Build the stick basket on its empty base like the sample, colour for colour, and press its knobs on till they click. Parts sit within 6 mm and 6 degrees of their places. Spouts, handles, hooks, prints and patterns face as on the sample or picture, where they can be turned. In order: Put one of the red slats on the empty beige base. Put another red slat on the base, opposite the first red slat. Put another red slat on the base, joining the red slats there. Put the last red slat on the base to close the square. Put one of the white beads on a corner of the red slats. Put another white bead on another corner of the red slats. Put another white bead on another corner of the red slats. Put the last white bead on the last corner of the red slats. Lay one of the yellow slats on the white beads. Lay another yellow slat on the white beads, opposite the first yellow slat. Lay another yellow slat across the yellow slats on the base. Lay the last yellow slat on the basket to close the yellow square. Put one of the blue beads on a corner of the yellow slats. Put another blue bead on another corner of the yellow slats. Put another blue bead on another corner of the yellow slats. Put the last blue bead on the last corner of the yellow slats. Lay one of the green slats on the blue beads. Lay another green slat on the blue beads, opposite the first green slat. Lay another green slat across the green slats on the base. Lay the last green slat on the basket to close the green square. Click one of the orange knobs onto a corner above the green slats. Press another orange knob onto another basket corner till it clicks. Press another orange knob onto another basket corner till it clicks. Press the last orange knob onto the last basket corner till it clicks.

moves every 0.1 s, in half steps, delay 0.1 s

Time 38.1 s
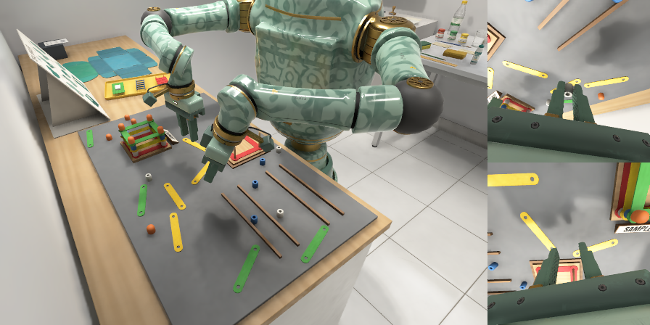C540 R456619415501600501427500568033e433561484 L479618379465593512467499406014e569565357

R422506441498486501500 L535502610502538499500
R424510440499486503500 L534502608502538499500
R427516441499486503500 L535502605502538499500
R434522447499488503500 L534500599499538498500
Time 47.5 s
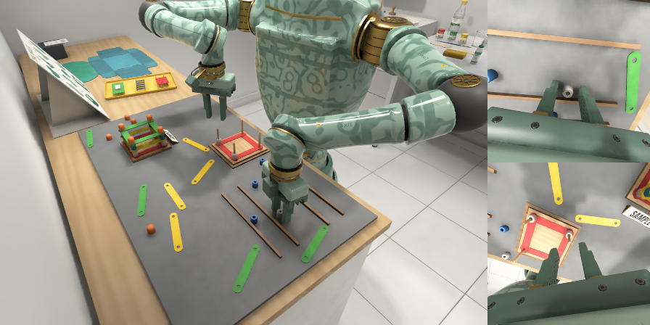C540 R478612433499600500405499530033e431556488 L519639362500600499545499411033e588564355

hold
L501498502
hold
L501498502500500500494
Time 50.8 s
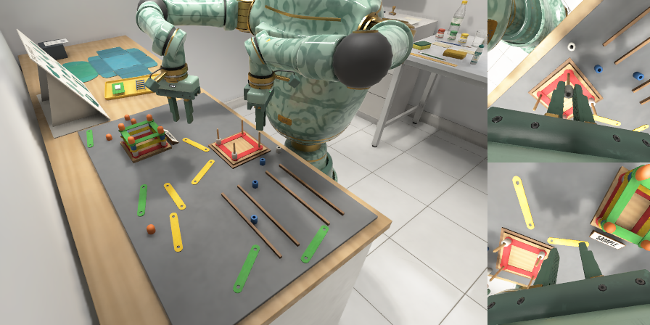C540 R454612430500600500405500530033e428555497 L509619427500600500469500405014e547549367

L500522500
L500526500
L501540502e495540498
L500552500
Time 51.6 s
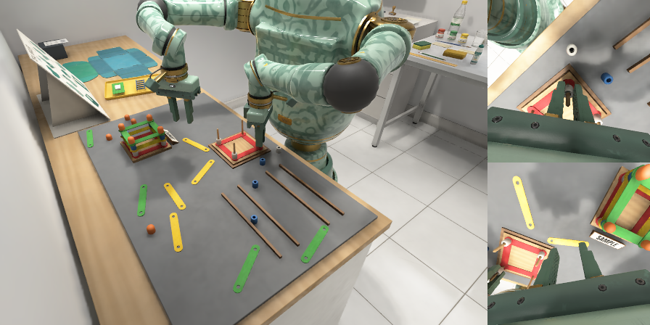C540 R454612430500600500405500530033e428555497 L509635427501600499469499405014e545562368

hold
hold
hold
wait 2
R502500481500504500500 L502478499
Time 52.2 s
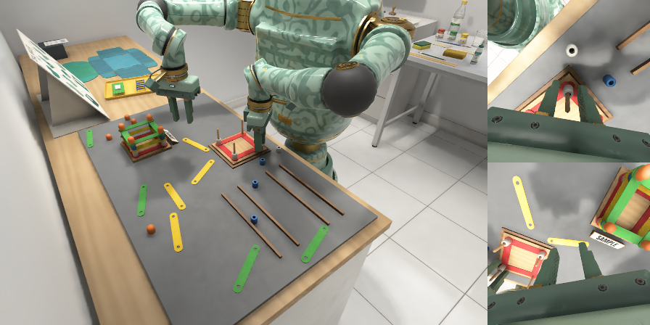C540 R454612429500600500405500530033e428555497 L509636427501600499469499405030e545562368

R506500460500508500500 L502456499
R508500441500508500500 L502436499501510502500
R510500430498510501500 L503428497501520502503
R509502428498512501500 L502430481500526500500
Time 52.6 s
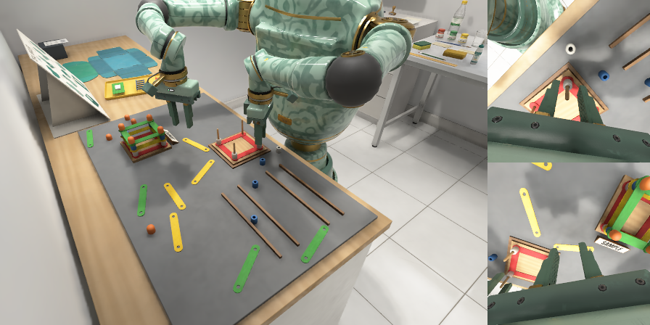C540 R455613420501600500406501535033e432555487 L509626427500600499465499407030e547553367

R508504430499512503500 L504442465500530500500
R507506442501510502500 L504464456502528499500
R506508455500508500500 L506484460502524499500
R503506477 L504496476500516500500
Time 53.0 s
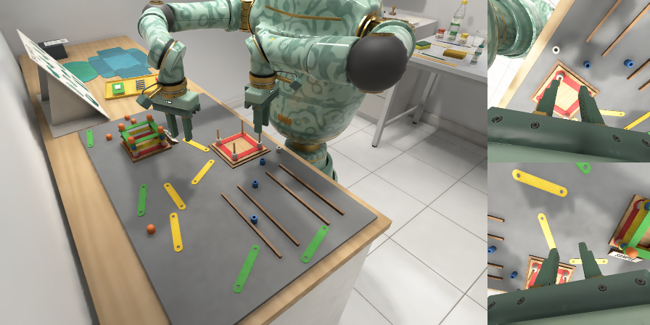C540 R457614407500600501410500543033e438556476 L510616419500600500447500415033e555550363

R501502493498502501500
R501498502
R501498502
B499500501
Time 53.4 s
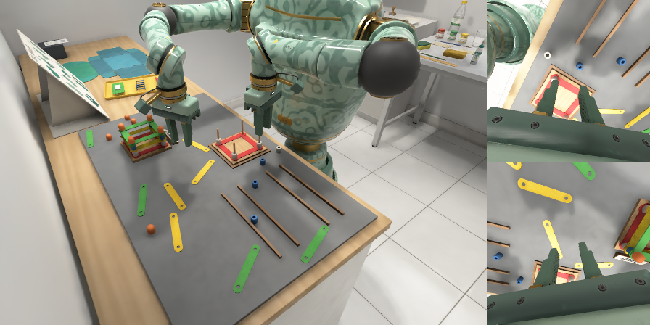C540 R457614405500600500410500544033e439556475 L510616418500600500442500418033e556550362

B490501504
B476502510
L506496504 B466503515
B466503516
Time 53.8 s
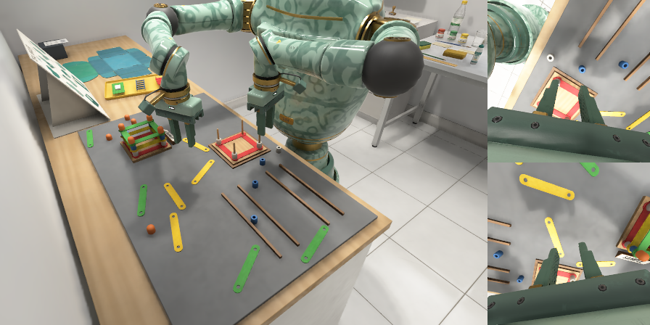C540 R463615406500600500409500542033e446556477 L516616420500600500444500417033e566550368

B477502510
hold
hold
hold
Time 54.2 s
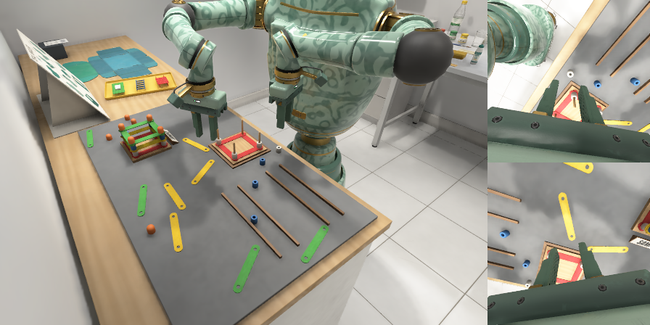C540 R472614410500600500408500540033e450556479 L525616425500600500446500416033e573550372

hold
hold
hold
hold
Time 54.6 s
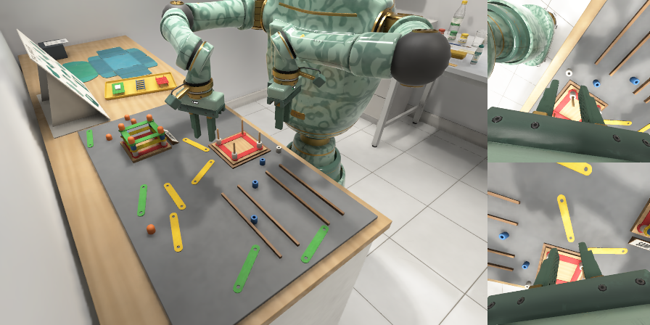C540 R472614410500600500408500540033e450556479 L525615425500600500446500416033e573550371

hold
hold
R501536502 L501516502
R500574500 L498534501
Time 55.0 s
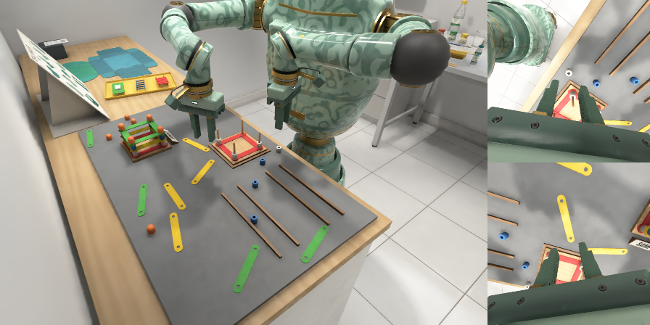C540 R472615409500600500408500540033e450558479 L524616424500600500446500416033e573551371

R498592501 L497542499
R500584500 L497544499
R501568502 L498558501
R501550502 L499570503
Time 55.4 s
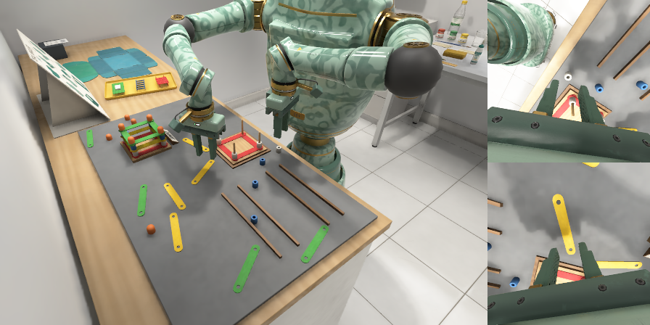C540 R471633409500600500408500540033e451568478 L524625424500600500446500416033e571559371

R500530500 L500564500
R500514500 L500546500
L501526502
L501514502
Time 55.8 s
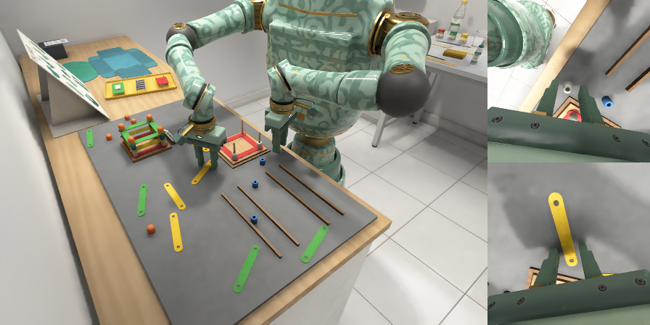C540 R471639409500600500408500540033e451571478 L524637424500600500446500416033e570567371

L500506500
hold
hold
R501502502500500500477 L500500500500500500476
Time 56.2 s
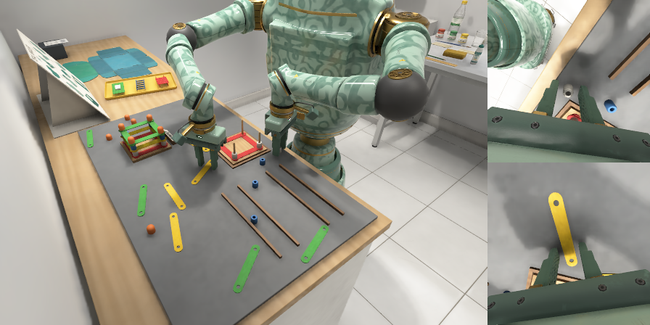C540 R471639409500600500408500540033e451571478 L524639425500600500446500416033e570567371

hold
hold
hold
hold
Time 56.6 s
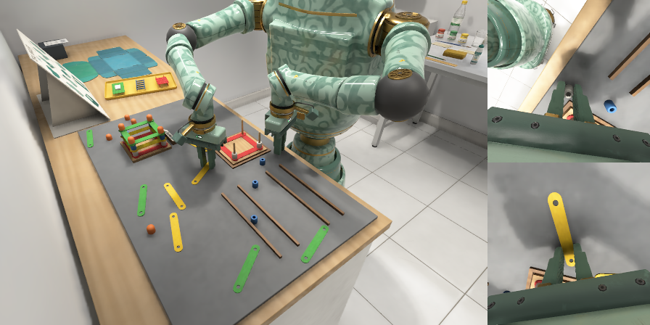C540 R471639409500600500408500540017e451571478 L524639425500600500446500416014e570568371

R501502502500500500493 L501498502500500500494
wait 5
R499476503 L498476501
R494448505 L495452504
R482424513 L486432513500504500500
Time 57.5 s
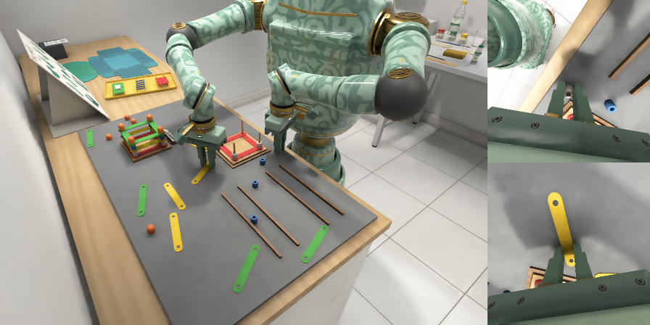C540 R471636409500600500408500540017e450568479 L523636425500600500446500416014e570564371

R470418525 L475426522499510498500e473452512
R453424537 L460432533499514498500
R441436544 L447446542500516500500
R432452553 L437462551500516500500
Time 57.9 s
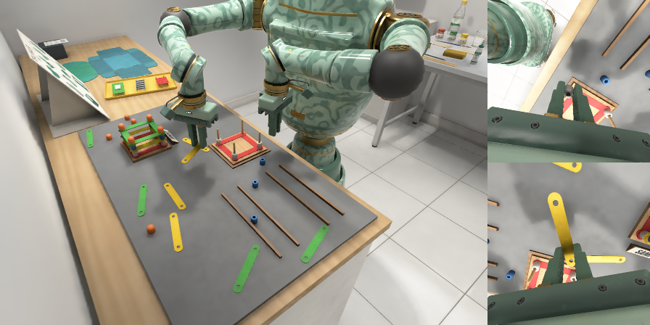C540 R463620415500600499408500540017e445558488 L517621430500600500440500420014e561554376

R427466557 L434474552500514500500
R427478557 L434486552500514500500
R430486554 L437494551501516502500
R440492547 L450506540501516502500
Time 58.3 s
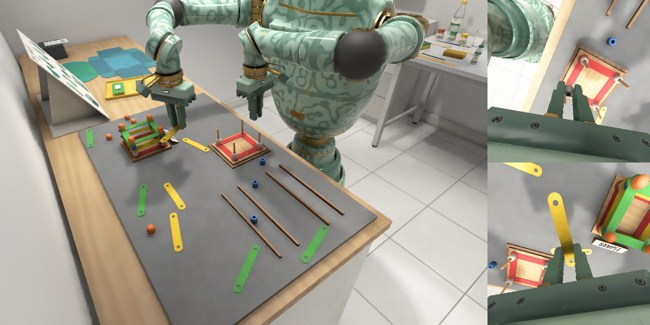C540 R448613427500600499408501540017e439554501 L503617441501600500431501427014e547552387

R453494537 L464516527501512502500
R476498520 L480514514500508500500
R492500506
hold
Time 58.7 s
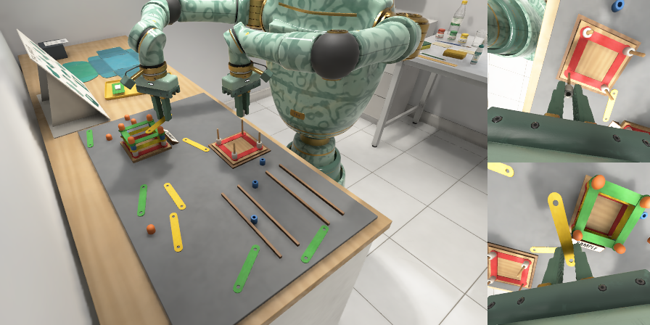C540 R440613433500600499408501540017e437554506 L496619446501600500426501433014e543555392

hold
L504508500501498502500
L504516498499500503500
L504522498499500503500
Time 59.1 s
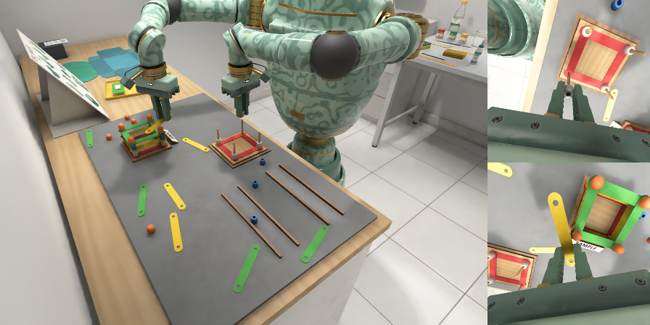C540 R440613433500600500408500540017e437554506 L496620446500600500426500433014e543556391

L502526499
L500540500e499538498
L500554500
L500554500
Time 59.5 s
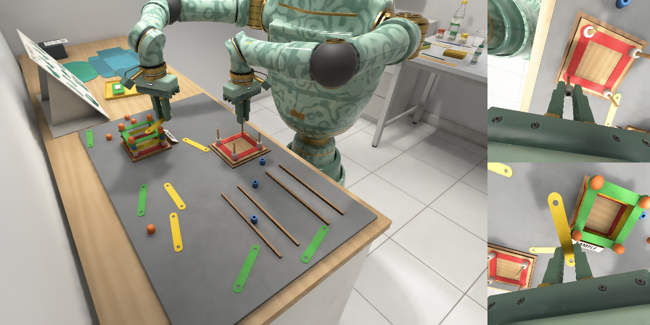C540 R440613433500600500408500540017e437554506 L497628445500600500426500433014e543563391

L500544500
R503498501 L502528499
L502512499500500500516
L500502500
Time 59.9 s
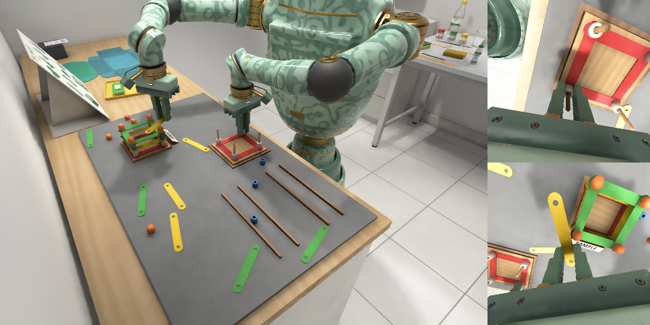C540 R440613433500600500408500540017e437554506 L497636445500600500426500433019e543568391

hold
hold
hold
hold
L503472501
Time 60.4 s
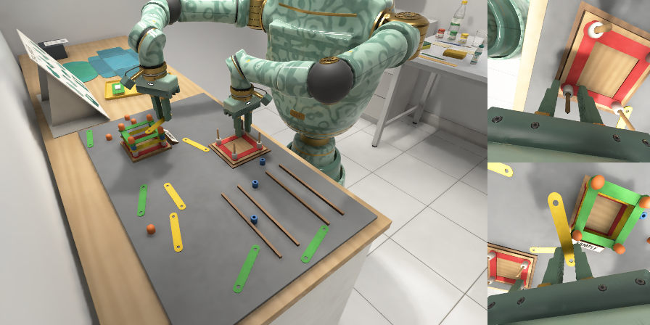C540 R440613433500600500408500540017e437554506 L496636445500600500426500433030e543568391

L503444501
L501420497
L499412489500500500503
L491430462500498500500
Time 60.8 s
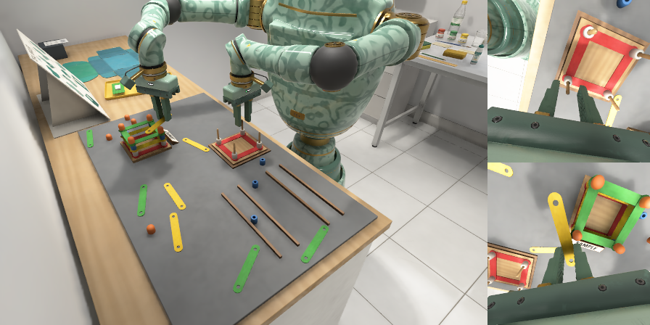C540 R440613433500600500408500540017e437554506 L496621444499600500426499433033e544557390

L482458431
L476482410
L476494403500498500500
L477498403e530522473
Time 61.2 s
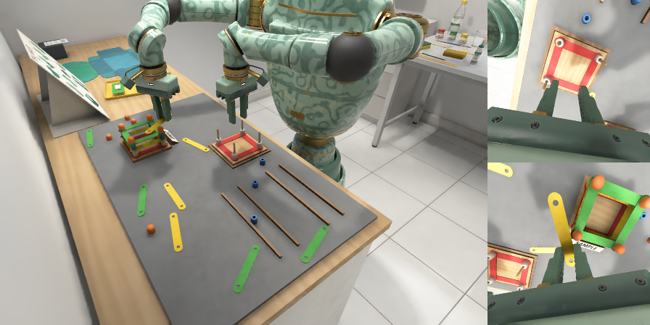C540 R440613433500600500408500540017e437554506 L492615427500600500427500432033e550555384

R505498502500498500500 L477498403500498500500
R529500500500480500500 L477500401500498500500
R555500499500462500500 L475500402
R582498498500450500500 L475500402498498501500
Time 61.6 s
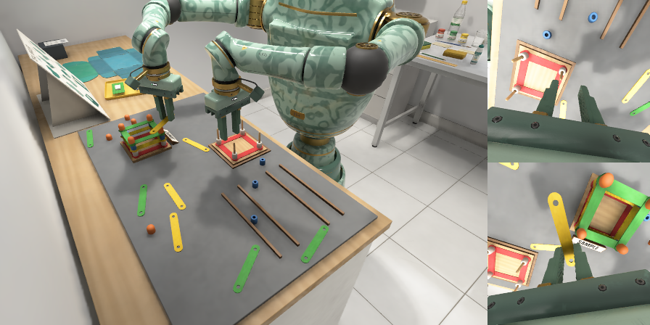C540 R445613433500600500404500527017e438553505 L487615406500600500428501431033e554559381

R600498498502444499500 L476498403
R607498498502440499500 L477498405499498503500
R607500499500440500500 L477500411
R609500498499442498500 L481500425498498501500
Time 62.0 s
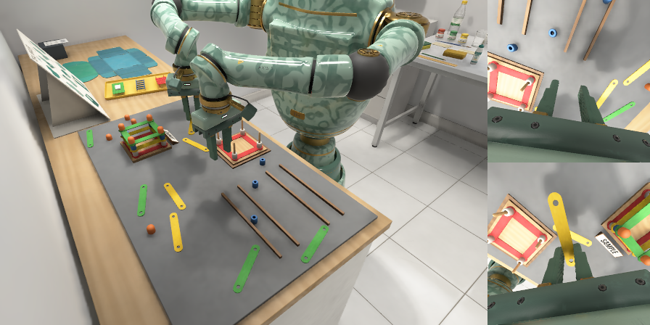C540 R467613432499600500401499485017e440552499 L482615386500600501429500430033e554562381

R609500498501442497500 L485500443
R605500498501440497500 L490498469498498501500
R598502497499442498500
R581504498499446498500
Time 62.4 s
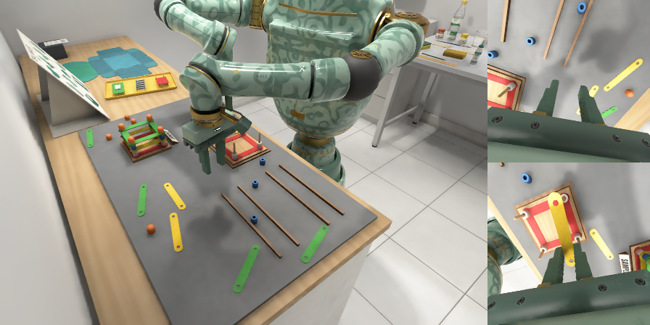C540 R489613432500600500417500444017e445550489 L480615378500600500430500429033e552562382

R564506500500452500500
R536504501500470500500 L500500500
L500500500
hold
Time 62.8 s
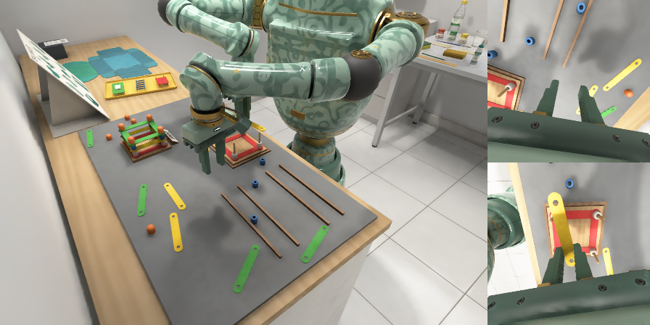C540 R497614432500600500432500427017e448550484 L480616378500600500430500429033e552562382

hold
R500500500500500500500
B502502496
B506505488
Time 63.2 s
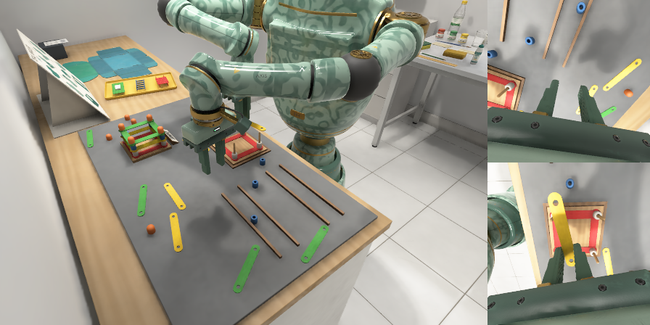C540 R497614432500600500432500427017e448550484 L479615378500600500429500429033e551562382

B511508480
B515510474
B518512469
B520513465
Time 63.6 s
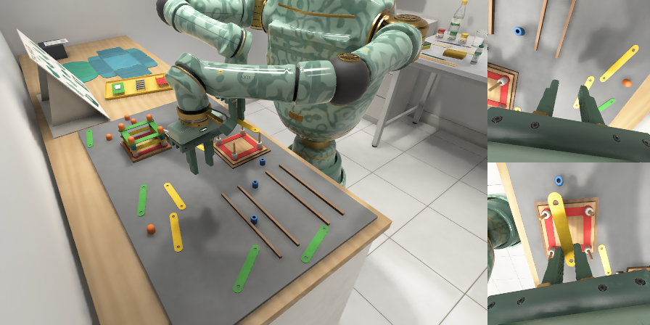C540 R491614430500600500427500432017e446550486 L469616378500600500424500434033e542562377

B520513465
B519513466
B516512470
R503498501 B513510475
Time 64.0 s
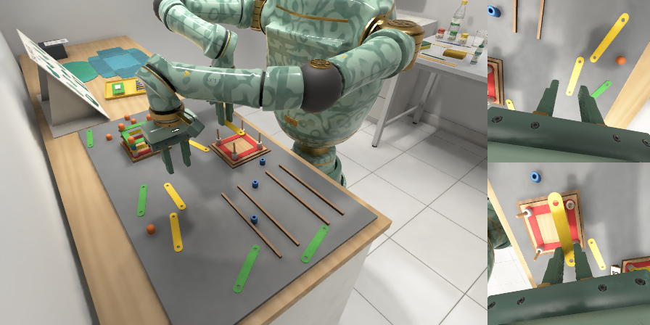C540 R483615429500600500420500440017e443550489 L456616379500600500418500442033e528562371

B510507483
B506503491
hold
hold
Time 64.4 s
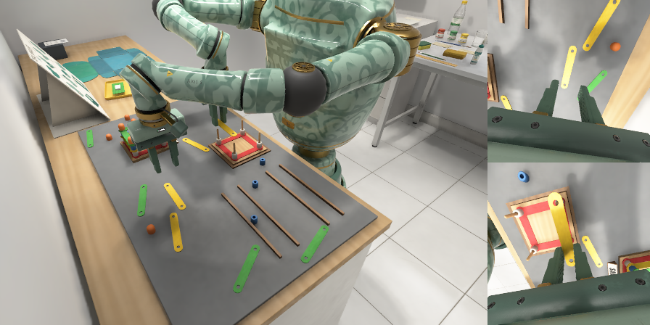C540 R480614429500600501418500442017e442550490 L451616379500600500416500445033e523562369

hold
hold
hold
hold
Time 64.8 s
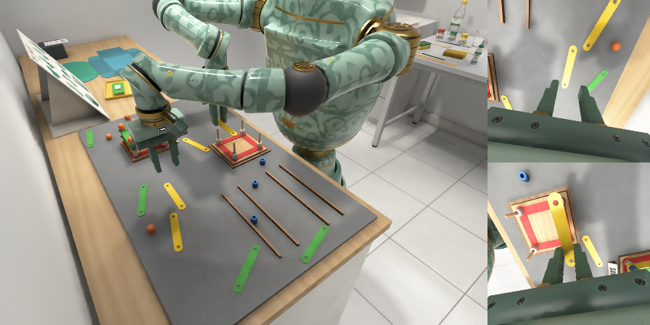C540 R480614429500600500418500442017e442550490 L452616380500600500416500445033e523562369

R501500502 L503504501
R501512502 L502536499
R502526504 L501572497
R502532504498500501500 L501590497500498500500
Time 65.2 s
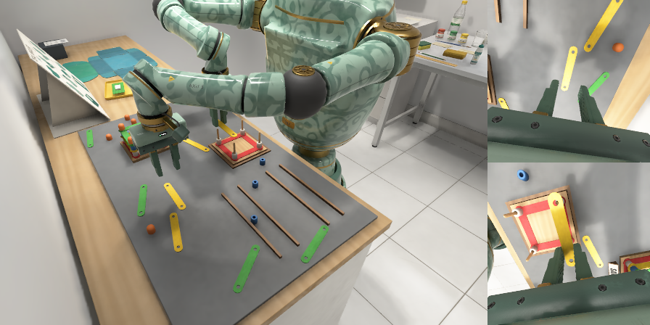C540 R480617429500600501418500442017e442552490 L452623379500600500416500445033e524567369

R502532504497502499500 L502586499
R503528503 L503570501
R503528501 L501550502
R502542499 L500528500
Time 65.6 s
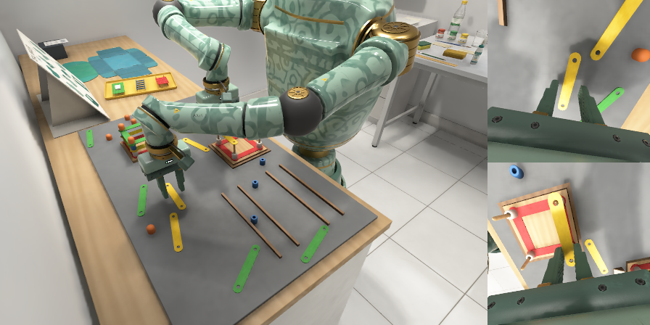C540 R480624430501600499418500443017e442556490 L452639379500600500417500444033e524576371

R500552500 L500512500
R500538500
R501516502
hold
